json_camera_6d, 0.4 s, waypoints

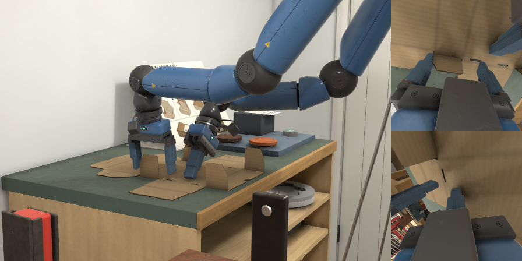R -13 111 1456, -31 88 -36, 39 47 79, 0. L -106 89 1455, 8 95 32, 86 9 -50, 94. Base. Camera 371, 1 -99 -17
{"right": {"position": [-0.013, 0.111, 1.456], "rotation": [-0.864, -0.106, 0.493, 0.394, 0.467, 0.791], "gripper": 0.000}, "left": {"position": [-0.106, 0.089, 1.455], "rotation": [0.498, -0.313, 0.809, 0.864, 0.093, -0.495], "gripper": 0.094}, "base": [0.000, 0.000, 0.000]}

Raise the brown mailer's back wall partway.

{"right": {"position": [-0.008, 0.121, 1.459], "rotation": [-0.863, -0.091, 0.496, 0.407, 0.454, 0.792], "gripper": 0.000}, "left": {"position": [-0.096, 0.080, 1.449], "rotation": [0.495, -0.312, 0.811, 0.865, 0.090, -0.493], "gripper": 0.093}, "base": [0.000, 0.000, 0.000]}
